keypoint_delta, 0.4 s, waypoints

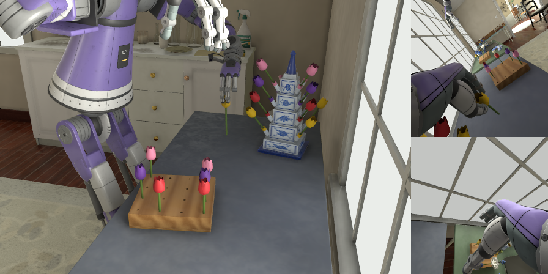R -20 96 593, 0 100 0, 73 0 -68, 96, tips 15 -12 123, 21 106 124, 4 106 125, -13 107 122. L 72 415 1263, -1 93 -37, 12 37 92, 21, tips 15 -28 125, 24 -64 126, 7 -65 125, -10 -41 64. Base. Camera 622, 0 40 92, 100 -1 0

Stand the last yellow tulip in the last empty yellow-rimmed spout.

R500500500500499500500499500 L568494639514488465527483477t500498500i500501500m500501500r500500500 B500500500
